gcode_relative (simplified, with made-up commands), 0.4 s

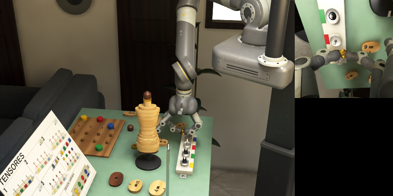R 293 118 80, 1 0 -100, 92 39 1, 9, tips 0 -19 158, 30 101 174, 0 13 160, -30 100 174. Base. Camera -520 1336 981, 56 -69 -45, -78 -63 -1

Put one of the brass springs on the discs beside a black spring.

G91 G1 X-20.7 Y5.3 Z-8.3 A0.3 B0.0 C-1.4 S0.0
